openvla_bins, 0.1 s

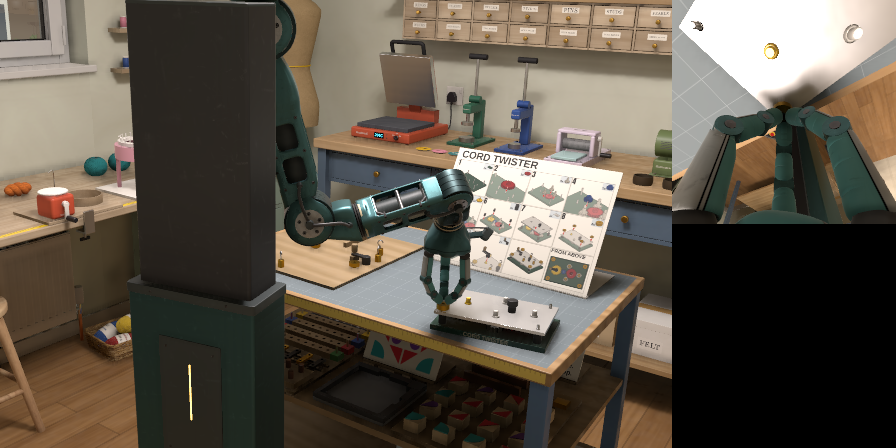R 215 142 1534, -2 96 28, -12 28 -95, 5, tips 0 -11 152, 10 6 153, -9 5 153. Base. Camera 651, 2 -96 -29

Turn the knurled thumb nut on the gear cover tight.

128 130 128 126 156 136 10 128 128 128 128 128 128 128 128 128 128 128 128
